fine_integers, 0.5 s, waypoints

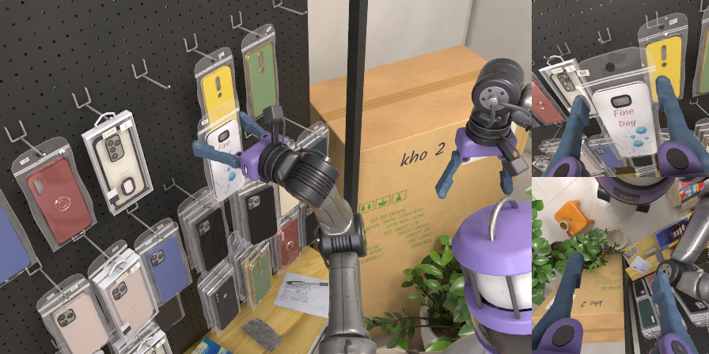R 308 10 706, 0 0 -100, 0 100 0, 100. L 387 453 802, 69 72 -1, 72 -69 -1, 97. Camera -409 343 1388, 75 4 -66, -1 -100 -7
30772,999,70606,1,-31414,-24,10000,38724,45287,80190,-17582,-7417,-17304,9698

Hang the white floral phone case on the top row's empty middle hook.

30805,1052,70600,-5,-31410,-16,10000,40395,51077,83995,-17456,-7409,-17308,9200
